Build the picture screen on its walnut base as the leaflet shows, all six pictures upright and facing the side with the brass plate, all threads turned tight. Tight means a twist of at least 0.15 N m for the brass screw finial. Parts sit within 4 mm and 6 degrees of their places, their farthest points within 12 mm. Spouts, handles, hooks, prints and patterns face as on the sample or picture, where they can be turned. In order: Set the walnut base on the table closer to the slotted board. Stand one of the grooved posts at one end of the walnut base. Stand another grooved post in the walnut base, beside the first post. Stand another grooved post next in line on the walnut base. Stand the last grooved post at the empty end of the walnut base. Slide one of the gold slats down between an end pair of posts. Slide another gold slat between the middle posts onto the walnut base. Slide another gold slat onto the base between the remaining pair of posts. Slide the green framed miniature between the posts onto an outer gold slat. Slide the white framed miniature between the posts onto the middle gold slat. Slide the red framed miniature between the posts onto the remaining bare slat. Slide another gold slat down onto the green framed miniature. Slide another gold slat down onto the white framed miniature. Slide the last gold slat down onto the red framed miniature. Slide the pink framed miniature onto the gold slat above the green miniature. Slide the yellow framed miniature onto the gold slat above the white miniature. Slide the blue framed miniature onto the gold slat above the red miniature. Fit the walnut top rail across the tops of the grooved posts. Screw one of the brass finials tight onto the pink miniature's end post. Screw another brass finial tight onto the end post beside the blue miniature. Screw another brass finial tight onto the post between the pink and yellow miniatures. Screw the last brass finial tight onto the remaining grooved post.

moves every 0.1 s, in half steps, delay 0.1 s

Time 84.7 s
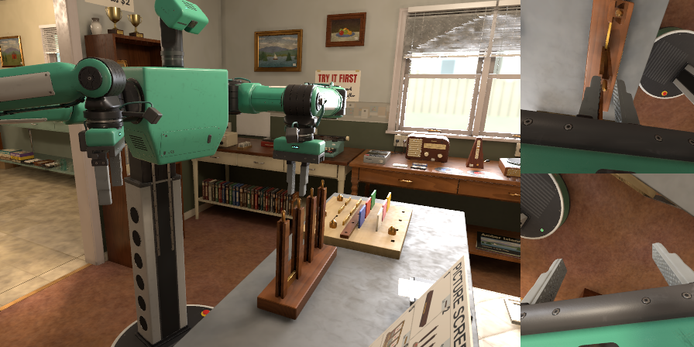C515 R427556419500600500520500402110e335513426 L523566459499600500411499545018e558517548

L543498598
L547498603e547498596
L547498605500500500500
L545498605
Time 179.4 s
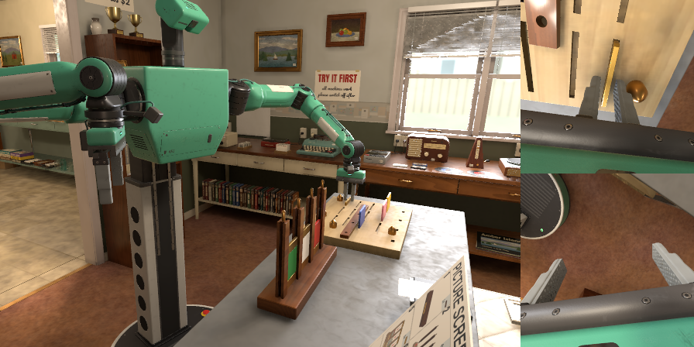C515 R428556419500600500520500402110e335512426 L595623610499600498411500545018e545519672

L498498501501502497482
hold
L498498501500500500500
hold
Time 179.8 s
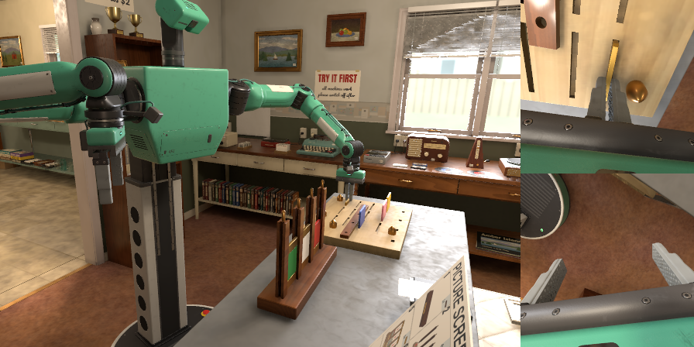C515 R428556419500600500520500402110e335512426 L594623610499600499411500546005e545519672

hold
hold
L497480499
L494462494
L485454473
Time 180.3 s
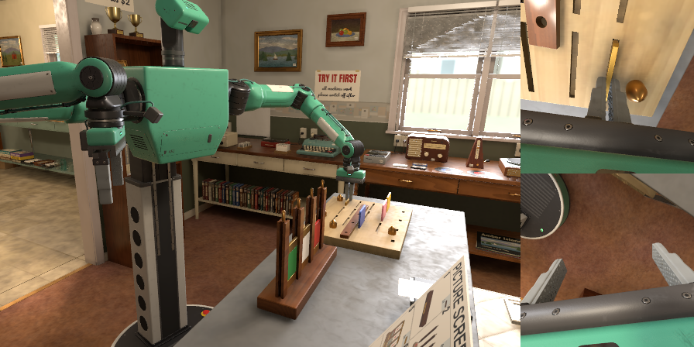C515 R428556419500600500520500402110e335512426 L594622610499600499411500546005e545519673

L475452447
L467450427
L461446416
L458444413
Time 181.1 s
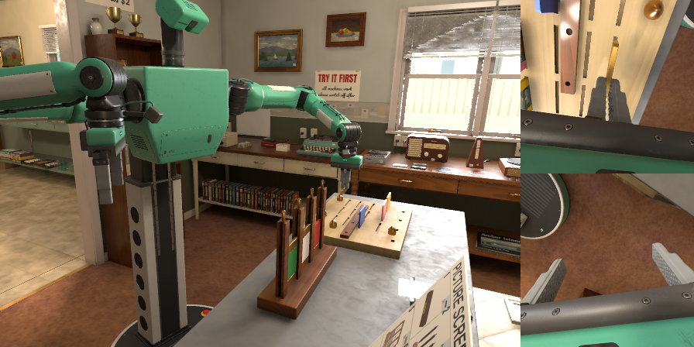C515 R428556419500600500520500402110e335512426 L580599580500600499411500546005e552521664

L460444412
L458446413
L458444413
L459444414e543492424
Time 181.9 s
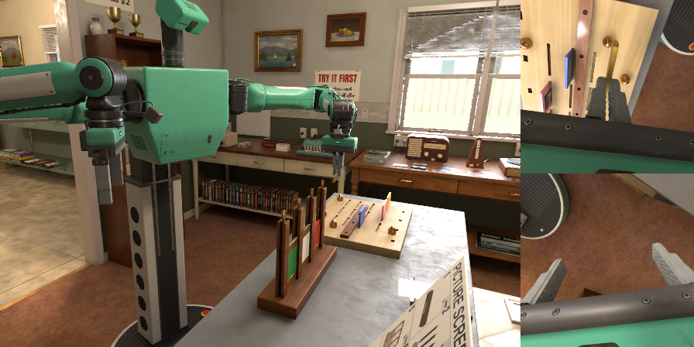C515 R428556419500600500520500402110e335513426 L563576543500600500411500546005e569519634

L459444414
L458450413
Re504498499 L455460409e517480392
L454474406e511484388
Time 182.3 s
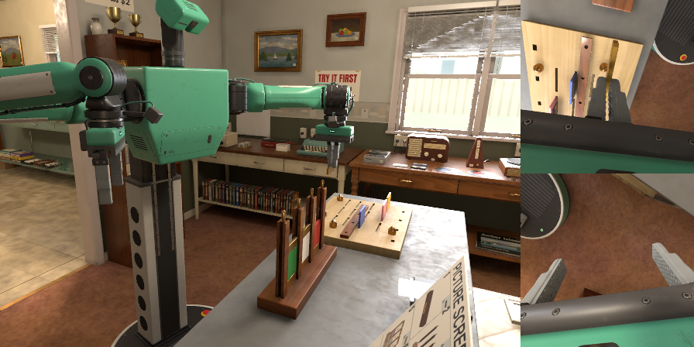C515 R428556419500600500520500402110e335513426 L555565524500600500411500545005e573516613

Re504500499 L454486406e507492387
L458496413e498496400
Re503508497 L463500423e493500410
L470500436e492498429
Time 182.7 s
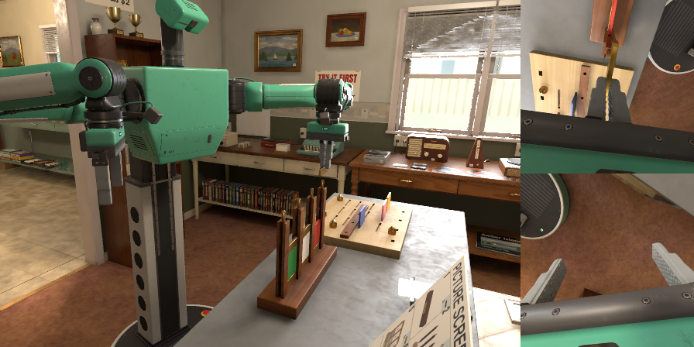C515 R427557419500600500520500402110e335514426 L547563506500600500411500545005e574515596

Re503494497 L477506453
L482512470501500502500e494508462
L490506480e495510472
L494508494
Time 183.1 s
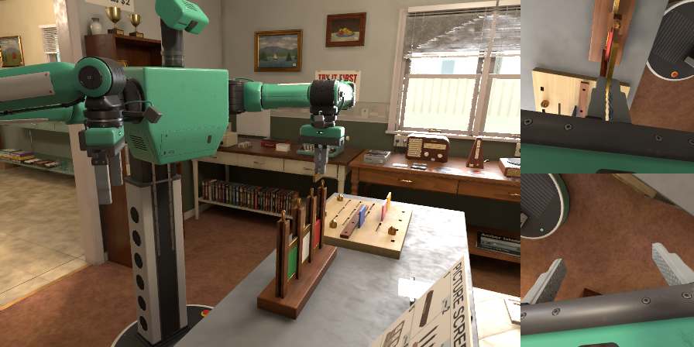C515 R427556419500600500520500402110e335513426 L541565494499600500411499545005e572515582

hold
hold
hold
L501498502
hold
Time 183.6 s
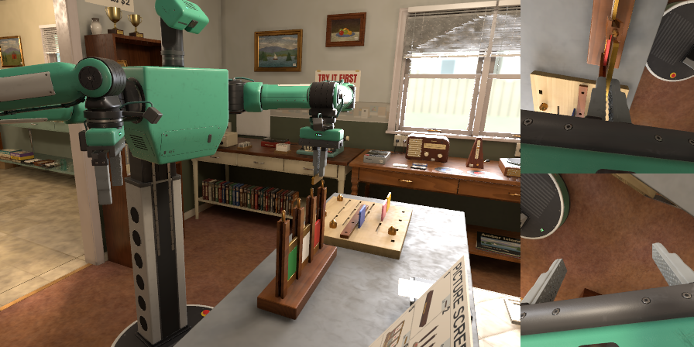C515 R427556419500600500520500402110e335513426 L541565494499600500411499545005e572515582

L501508502
L499524504499500498500
L499532504
L499532503
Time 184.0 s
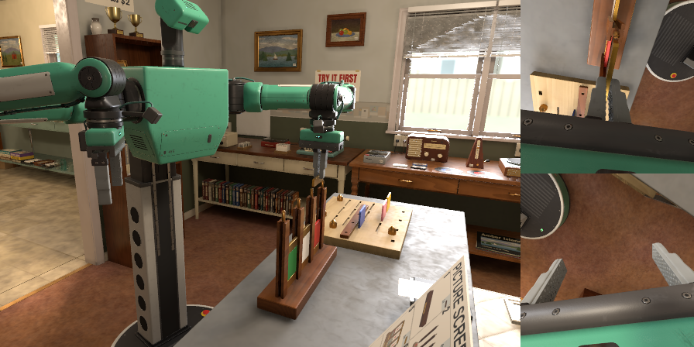C515 R427556419500600500520500402110e335513426 L541568493500600500411500545005e572517581

L501526502
L501522504
L499526504
L499536503
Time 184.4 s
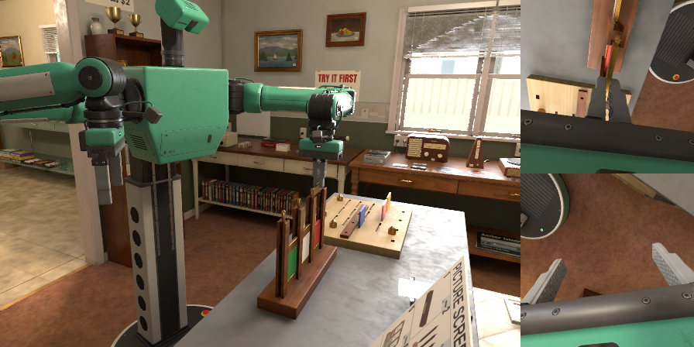C515 R427556419500600500520500402110e335513426 L541574493500600500411500545005e572519582

L501544502
L501548502
L499552503
L499552503e497522497
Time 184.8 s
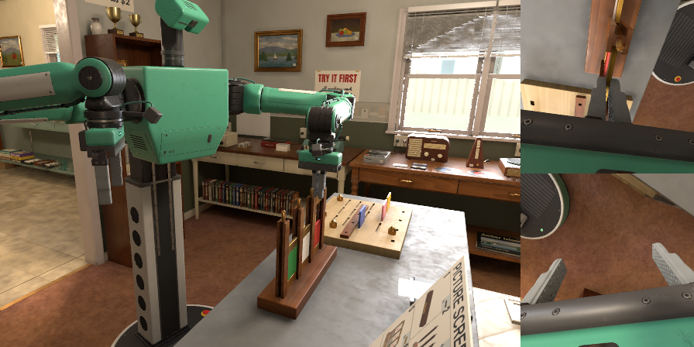C515 R427556419500600500520500402110e335513426 L541584493500600500411500545005e572526581

L499548503e497520497
L501542502e497520497
L499534504e497520497
L501522502e499510496
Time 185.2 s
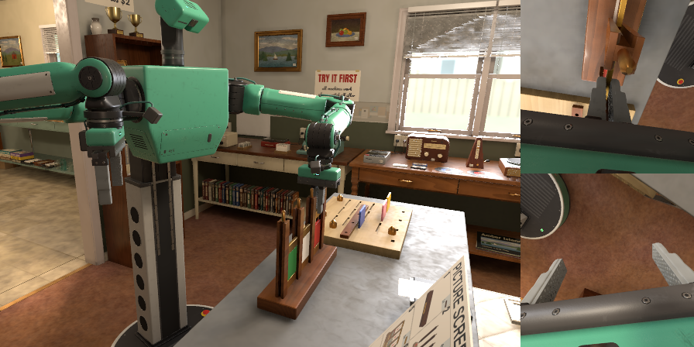C515 R427556419500600500520500402110e335513426 L541594493500600500411500545005e571530581

L499514504500500500510
L499504504500500500509
hold
L501498502
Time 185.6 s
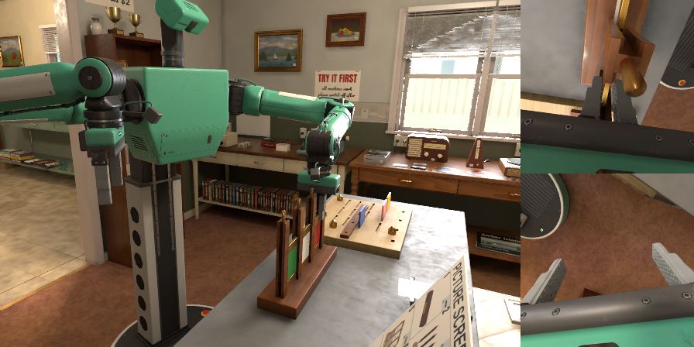C515 R427556419500600500520500402110e335514426 L541597493500600500411500545014e571530581

hold
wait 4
L500500506
hold
hold
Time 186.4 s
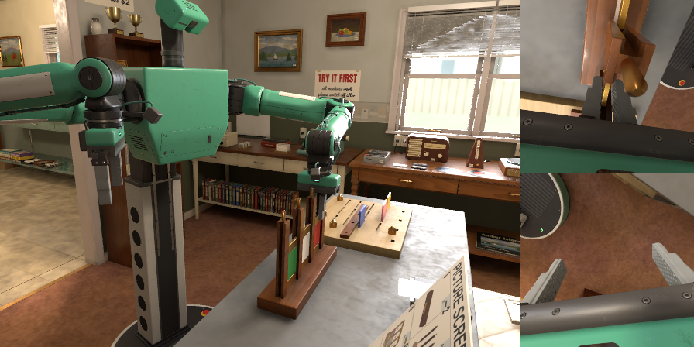C515 R427556419500600500520500402110e335514426 L541597493500600500411500545014e571530581

L501498504
hold
L501494502
L499478503
L499456503
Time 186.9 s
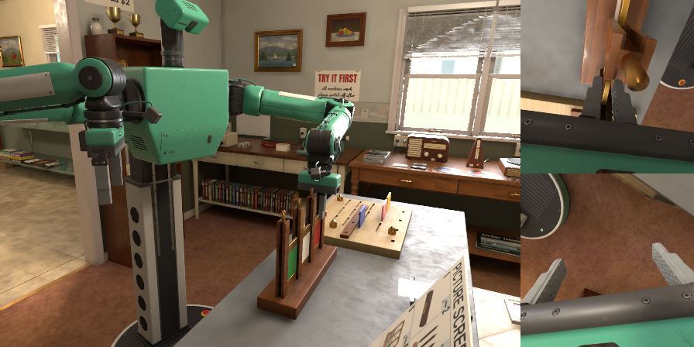C515 R427556419500600500520500402110e335514426 L541596494500600500411500545014e571530581

L499430504
L501410504
L502402506
L504406507500500500506e503452501
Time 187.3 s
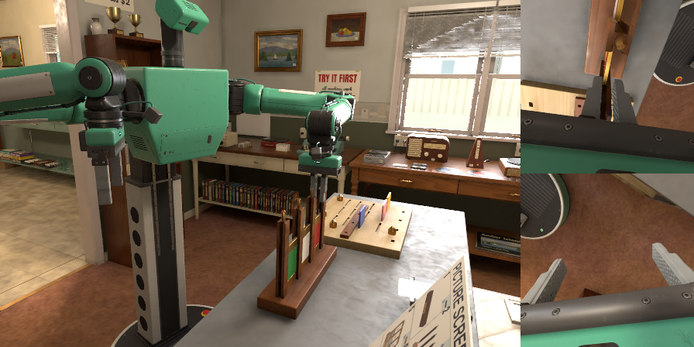C515 R427556419500600500520500402110e335514426 L541581494500600500411500545014e572524582

L511424513
L520444523
L535470537
L547490548
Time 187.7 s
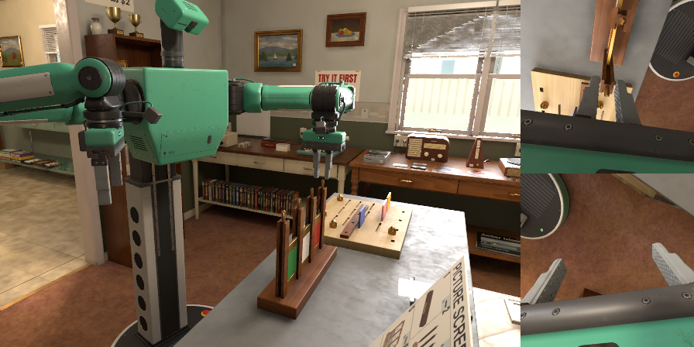C515 R427556419500600500520500402110e335514426 L544567497500600500411500545020e573516585

L561502563
L573510573
L577522579e502506587
L574532577
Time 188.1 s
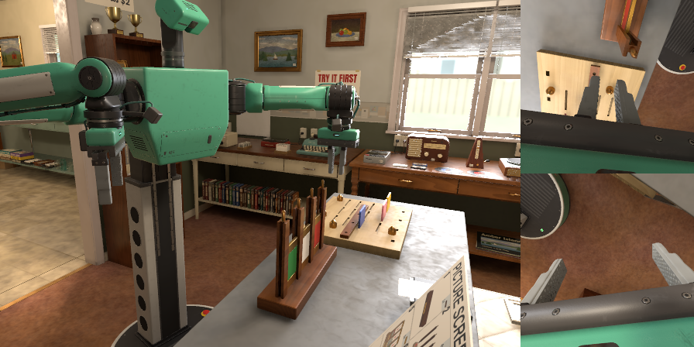C515 R428556419500600500520500402110e335514426 L558568510500600500411500545020e574517600

L574538575
L574544575
L573544573
L573544573
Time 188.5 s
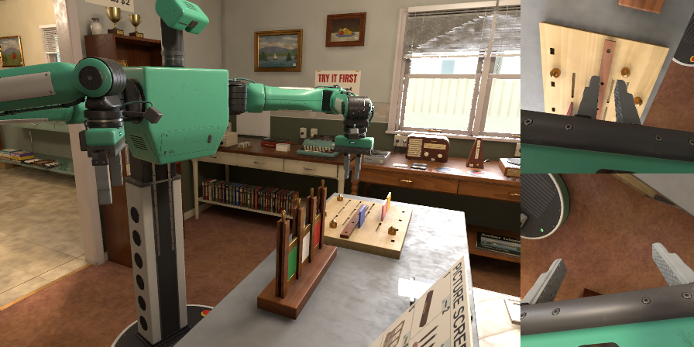C515 R428556419500600500520500402110e335513426 L576578527499600500411499545020e572521621

L571544574e486508561
R499498503 L572544576e484504557
L571542574e485506551
L573542573e486506542
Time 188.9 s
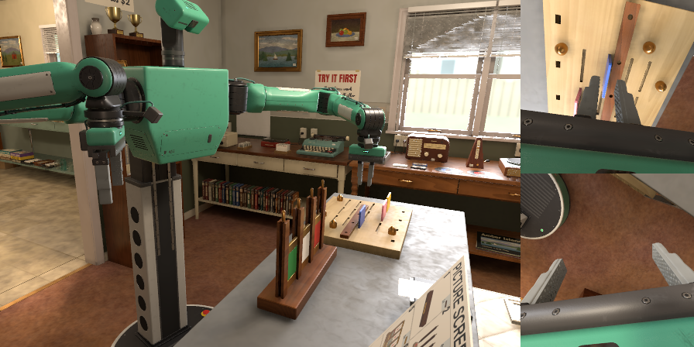C515 R428556419500600500520500402110e335513426 L589586541499600499411500545020e570522631

L573542573
L571542572
L568542571
L563538566499502498500
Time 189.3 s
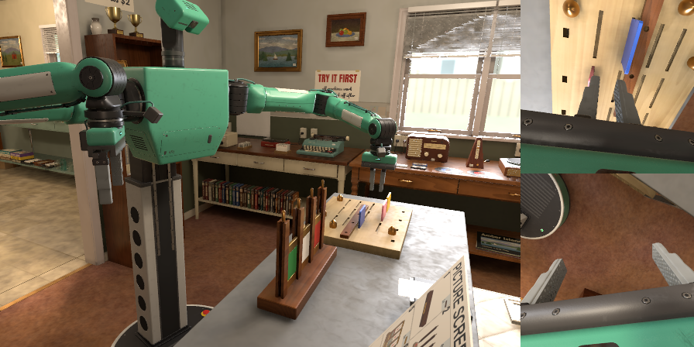C515 R428556419500600500520500402110e335514426 L605596556499600499411499545020e567524639

L553530555
L541524544500500500500
L530516530
L519510521
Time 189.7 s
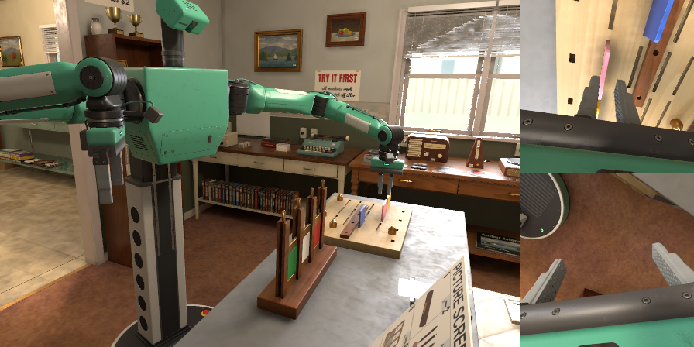C515 R428556419500600500520500402110e335513426 L616603567499600499411499546020e565526642

L508504512
hold
hold
hold
hold
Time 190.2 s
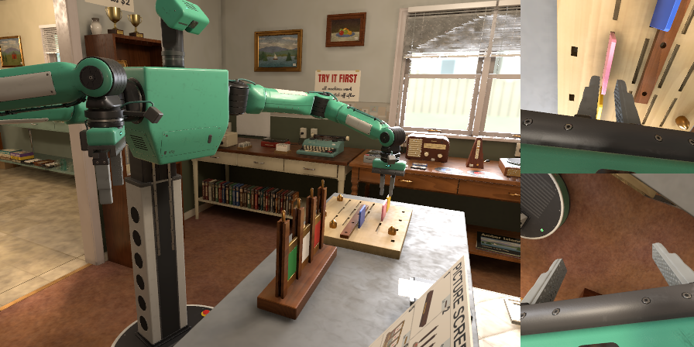C515 R428556419500600500520500402110e335513426 L618603568499600499411500546020e565526643

hold
L497496499
L497496497
hold
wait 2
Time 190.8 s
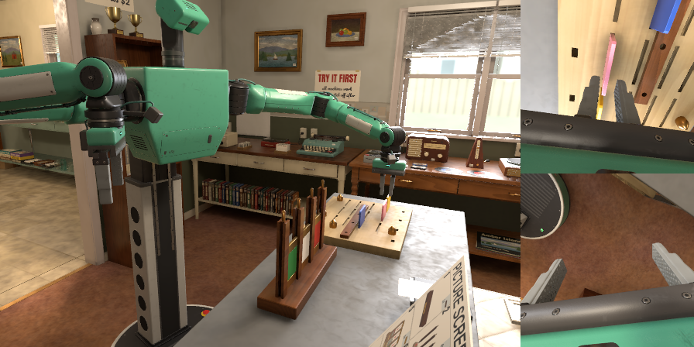C515 R428556419500600500520500402110e335513426 L617603568499600499411500546020e565526642

L498512501
L498524501
L498528501
L498526501
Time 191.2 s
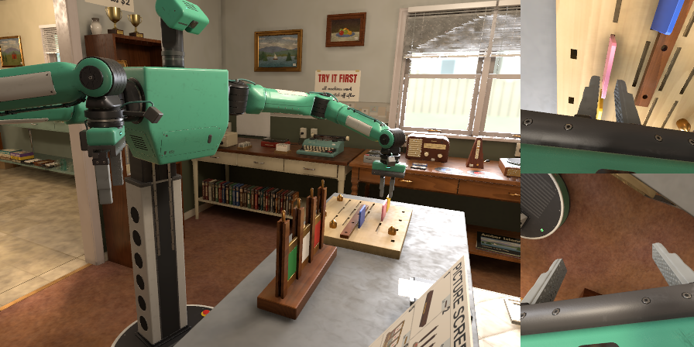C515 R428556419500600500520500402110e335513426 L617606567499600499411500546020e565527642

L496524501e503502491
L498520501
L498516501
L498516501
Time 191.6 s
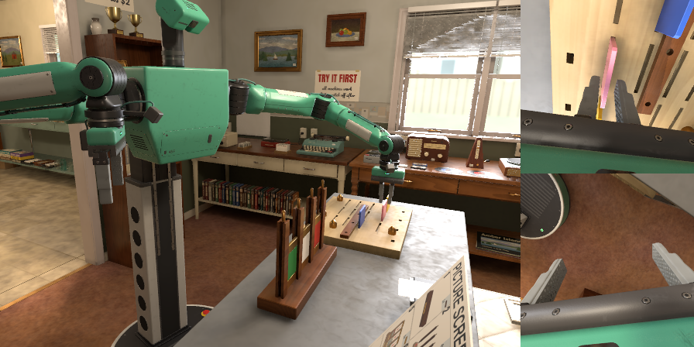C515 R428556419500600500520500402110e335513426 L617611568499600499411500545020e566528640

hold
hold
hold
L498498501500500500480
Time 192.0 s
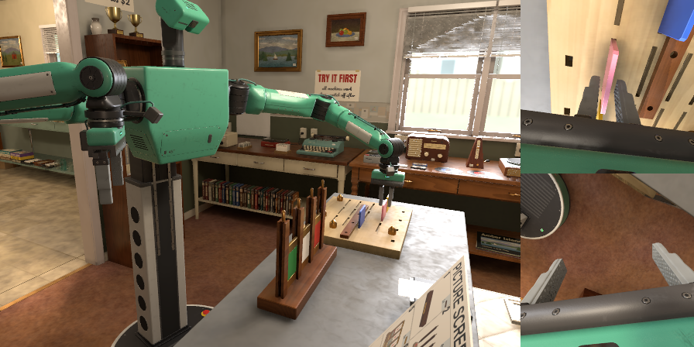C515 R428556419500600500520500402110e335513426 L617614567499600499411500546020e566529640

hold
hold
hold
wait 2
L498480501
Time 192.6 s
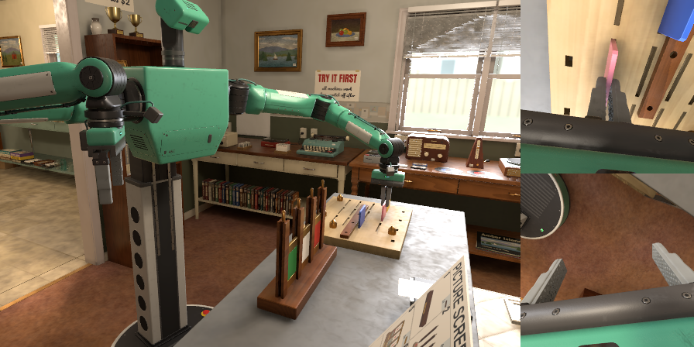C515 R428556419500600500520500402110e335513426 L617614567499600499411500546005e566529640

L495462497
L481452481
L465454461
L450454442
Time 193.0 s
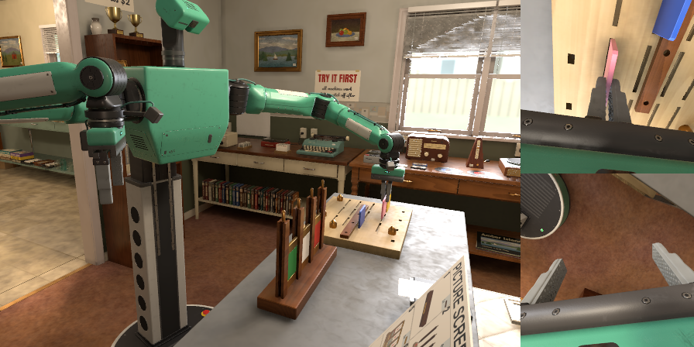C515 R428556419500600500520500402110e335513426 L616608566499600499411500545005e566527641

L440450429
L436448424e513488469
L434448422e515486462
L434448424e517488453
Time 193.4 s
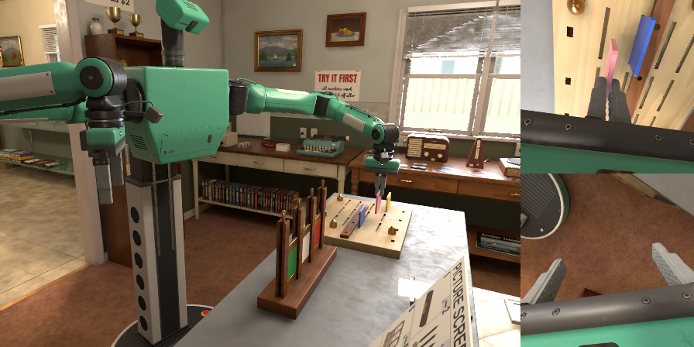C515 R428556419500600500520500402110e335514426 L603596550499600499411500546005e568524635

L434448424e516488451
L434450424
L434448422498500501500
L434448424
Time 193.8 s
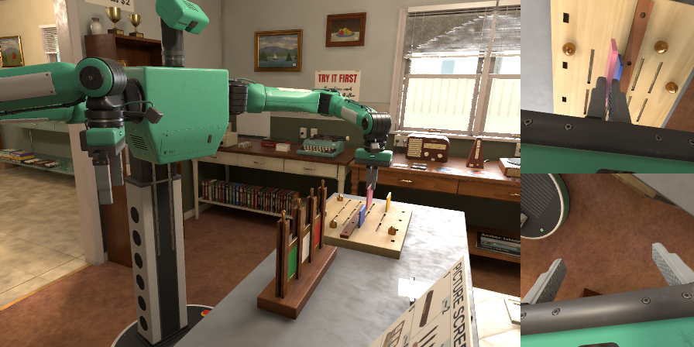C515 R428556419500600500520500402110e335513426 L589586534499600500411500546005e571522624

L434448424
L434448424e512484423
L434448424e509480422
L434450424e506480419
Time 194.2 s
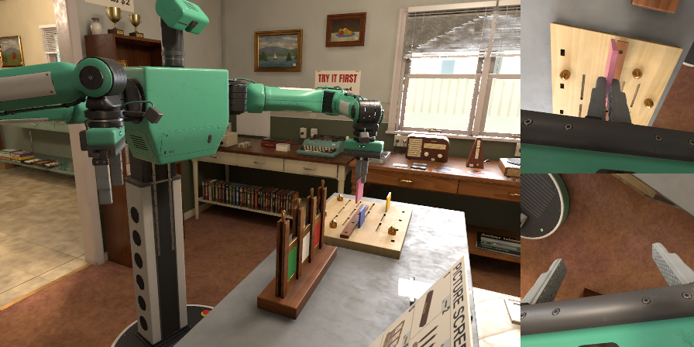C515 R428556419500600500520500402110e335513426 L575575517500600499411500546005e574519609

L434448424e503482415
L435448426e498480413
L435448426e494476414
L435448426e490474413
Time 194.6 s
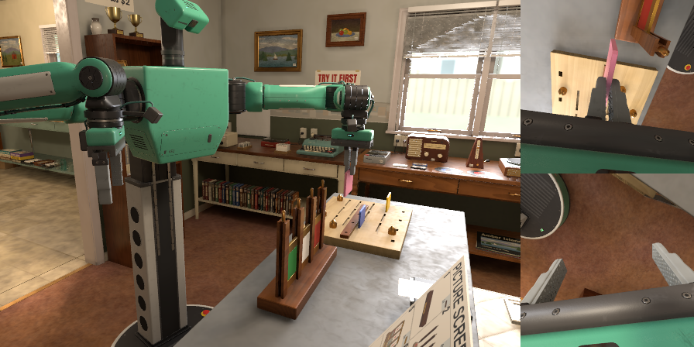C515 R428556419500600500520500402110e335513426 L563566503500600499411500546005e574516596

L434448424
L434454424
L434462422
L431476421
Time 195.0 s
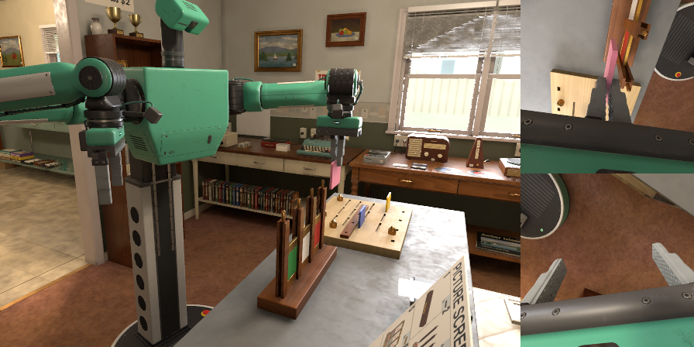C515 R427556419500600500520500402110e335514426 L550555487500600500411500546005e571510578

L429486420e464490404
L428494418e458490406
L429498420e452490406
L435500426
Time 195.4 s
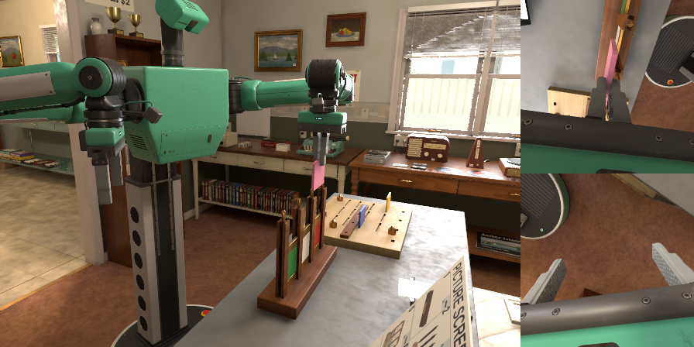C515 R427556419500600500520500402110e335513426 L533552467500600500411500546005e561507553

L442498434
L452502448
L465506461
L475508474
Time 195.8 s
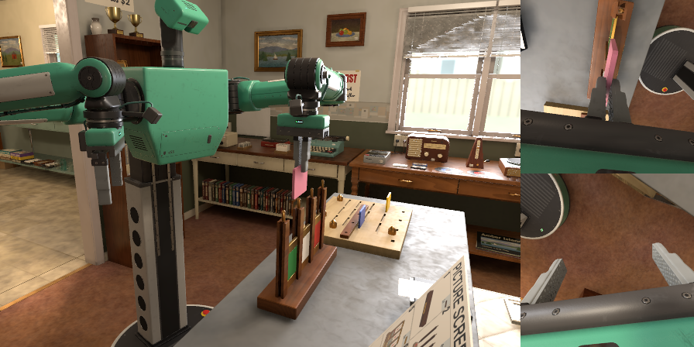C515 R427556419500600500520500402110e335513426 L522553454500600500411500546005e554507542

L483508484
L492504494
L498500501
hold
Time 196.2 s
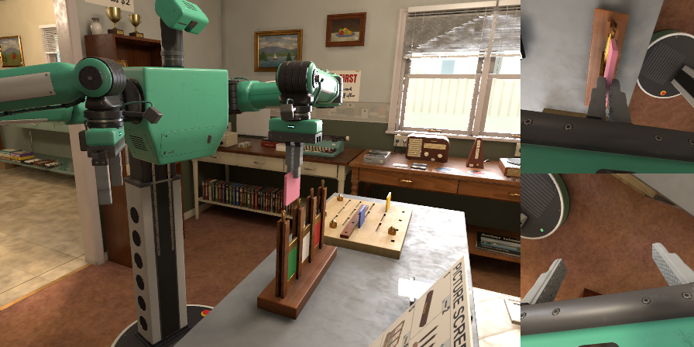C515 R427556419500600500520500402110e335513426 L518554449500600499411500546005e550508538

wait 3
L502498506
hold
L502498506
hold
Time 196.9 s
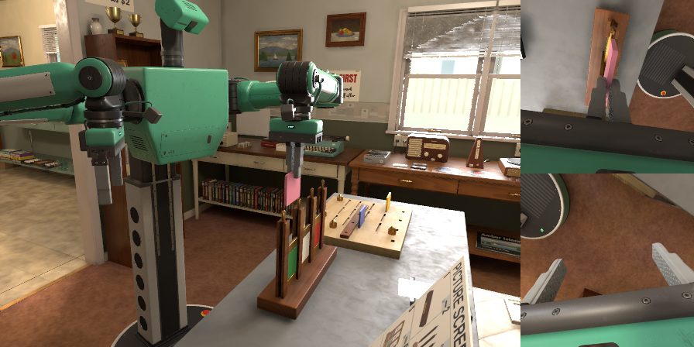C515 R427556419500600500520500402110e335513426 L519555450500600499411500546005e551509538

hold
L499514503
L499530503
L501534502e499514496
L501530502501500502500
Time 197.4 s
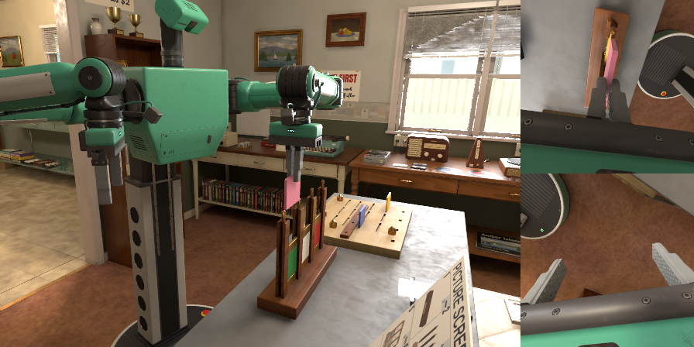C515 R427556419500600500520500402110e335513426 L518558450500600499411500546005e551510538

L499524503
L499524504500500500500
L499528503
L499540504
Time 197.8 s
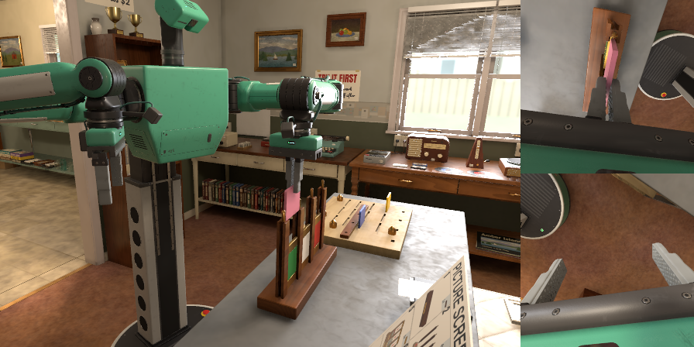C515 R427556419500600500520500402110e335513426 L519564450499600500411499546005e551513538

L499548504
L501550504
L501544502
L499538504e496514495
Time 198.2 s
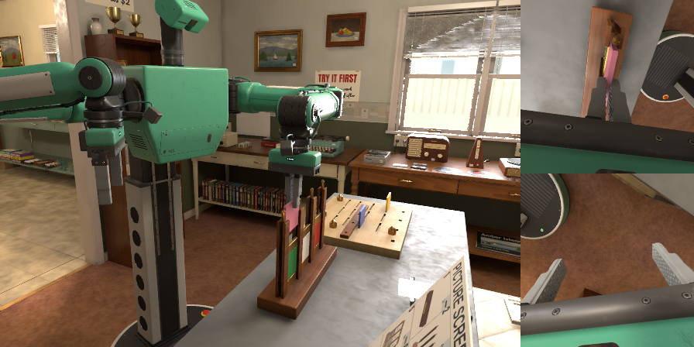C515 R427556419500600500520500402110e335513426 L519575449499600500411499546005e551520538

L499528504e496510495
L501518504500500500510
L501508504500500500509
hold
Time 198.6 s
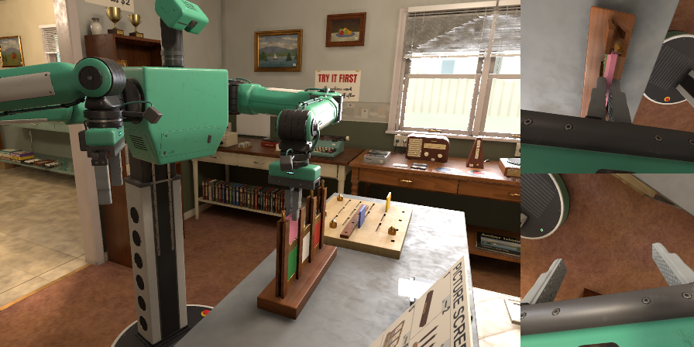C515 R427556419500600500520500402110e335513426 L519580450499600500411499546006e551521538

hold
hold
hold
L499476503
L499456503500500500506
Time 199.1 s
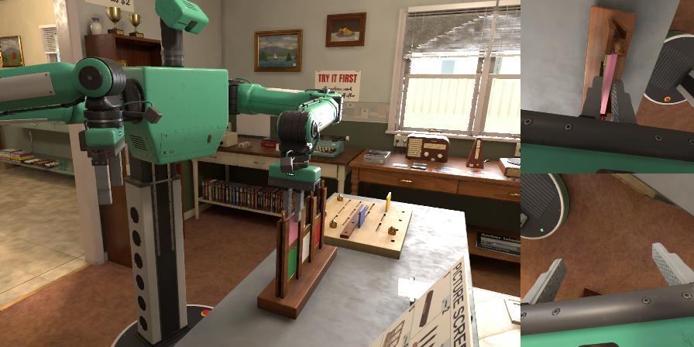C515 R427556419500600500520500402110e335513426 L519581450499600500411499546014e551522538

L505442509
L510440518
L516450524
L519468528
